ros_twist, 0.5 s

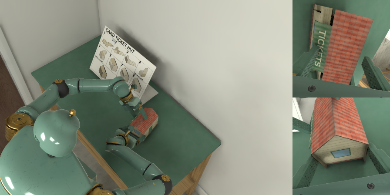R 514 -17 60, 81 8 -58, 11 -99 2, 91. L 580 16 105, 7 -59 -80, 9 -80 59, 82. Base. Camera -84 -545 1483, 46 36 -81, 66 -75 4

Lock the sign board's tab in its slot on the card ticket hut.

right_twist: {linear: {x: 0.000, y: 0.000, z: 0.000}, angular: {x: 0.00, y: 0.00, z: 0.00}}
right_gripper: {position: 0.087}
left_twist: {linear: {x: 0.001, y: -0.004, z: -0.009}, angular: {x: 0.10, y: 0.02, z: 0.00}}
left_gripper: {position: 0.082}
cmd_vel: {linear: {x: 0.000, y: 0.000}, angular: {z: 0.000}}
